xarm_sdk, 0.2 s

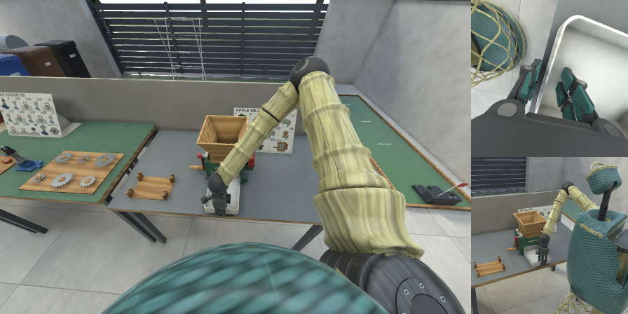R 495 -78 35, 1 0 -100, 92 -38 1, 38. Base. Head -19 46. Camera 127 -27 791, 66 -23 -72, -32 -95 0
arm.set_servo_cartesian([495.4, -77.7, 34.5, 179.6, -0.5, 67.5])
arm.set_gripper_position(288)
base.move(0.0, 0.0, 0.0)
head.move(-18.9, 45.8)

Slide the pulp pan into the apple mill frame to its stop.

arm.set_servo_cartesian([505.6, -81.9, 35.8, 176.6, -0.4, 67.0])
